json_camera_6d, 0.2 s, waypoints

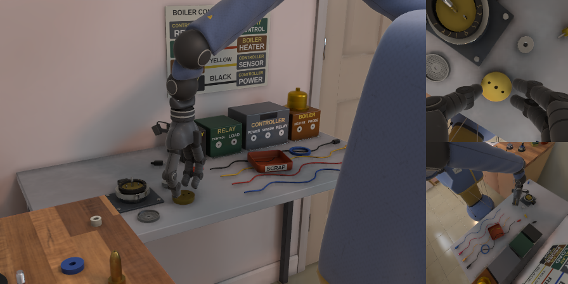R -77 111 1170, -1 94 33, 45 -29 84, 47, tips 0 -35 176, 15 34 177, -15 34 177. Camera 1295, 0 -94 -33
{"arm": {"position": [-0.077, 0.111, 1.170], "rotation": [-0.892, -0.158, 0.424, 0.452, -0.288, 0.844], "gripper": 0.047, "thumb": [0.000, -0.035, 0.176], "index": [0.015, 0.034, 0.177], "middle": [-0.015, 0.034, 0.177]}}

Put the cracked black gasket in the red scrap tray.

{"arm": {"position": [-0.083, 0.080, 1.158], "rotation": [-0.886, -0.162, 0.434, 0.463, -0.285, 0.839], "gripper": 0.058, "thumb": [0.000, -0.041, 0.177], "index": [0.015, 0.040, 0.178], "middle": [-0.015, 0.039, 0.178]}}
